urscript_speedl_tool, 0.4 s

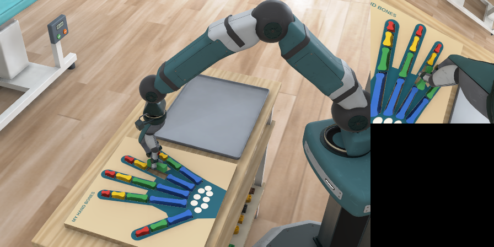R -73 951 980, 44 80 -41, -59 60 54, 0, tips 47 46 119, 20 46 120, 5 41 64. Base. Camera 1001, 0 64 77, 100 0 0

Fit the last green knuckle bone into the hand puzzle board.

speedl(in_tool([0.003, 0.003, 0.007, 0.00, 0.00, 0.00]), a=5)
rq_move(255)
set_thumb([0.000, 0.000, 0.000])
set_index([0.000, 0.000, 0.000])
set_middle([0.000, 0.000, 0.000])
set_base([0.000, 0.000, 0.000])
